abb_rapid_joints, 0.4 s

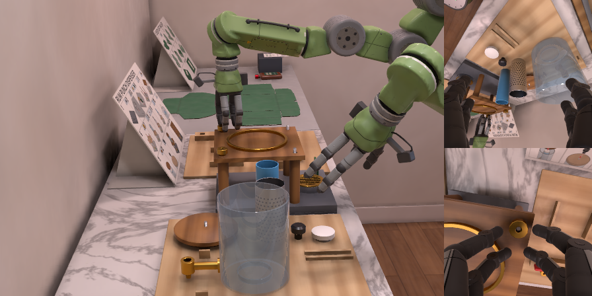R joints 6 29 65 8 47 -129 129, 634 -248 178, 0 1 -100, 2 -100 -1, 39, tips 17 -28 146, 18 28 146, -18 16 147, -18 -18 146. L joints 29 -20 95 45 94 -144 -101, 513 273 242, 33 -47 -82, 82 57 0, 126, tips 18 74 146, 18 -74 147, -18 -74 147, -18 74 146. Torso joints 811. Base. Camera 904 1312 697, -15 -93 -35, -98 17 -4
T_ROB_R: MoveAbsJ [5.6,29.4,65.0,8.2,46.7,-128.5,129.4], vmax, fine, tool0;
T_ROB_R: g_MoveTo 39.4;
T_ROB_R: Set_thumb [17.2,-27.7,145.8];
T_ROB_R: Set_index [18.4,27.7,145.9];
T_ROB_R: Set_middle [-18.4,15.5,146.7];
T_ROB_R: Set_ring [-18.4,-17.6,146.2];
T_ROB_L: MoveAbsJ [29.1,-20.1,95.0,44.6,94.2,-143.5,-101.4], vmax, fine, tool0;
T_ROB_L: g_MoveTo 126.1;
T_ROB_L: Set_thumb [18.3,74.0,146.2];
T_ROB_L: Set_index [18.4,-74.1,146.8];
T_ROB_L: Set_middle [-18.4,-74.0,146.8];
T_ROB_L: Set_ring [-18.4,73.7,146.5];
Set_torso [811.1];
Set_base [0.0,0.0,0.0];

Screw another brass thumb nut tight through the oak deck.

T_ROB_R: MoveAbsJ [5.9,30.2,68.0,6.0,48.5,-131.3,130.5], vmax, fine, tool0;
T_ROB_R: g_MoveTo 42.6;
T_ROB_R: Set_thumb [18.6,-29.2,146.2];
T_ROB_R: Set_index [18.4,30.1,146.6];
T_ROB_R: Set_middle [-18.4,29.4,146.7];
T_ROB_R: Set_ring [-18.4,-29.1,146.1];
T_ROB_L: Set_thumb [18.3,73.1,146.7];
T_ROB_L: Set_index [18.4,-74.0,147.0];
T_ROB_L: Set_middle [-18.4,-73.9,146.9];
T_ROB_L: Set_ring [-18.4,73.8,146.5];
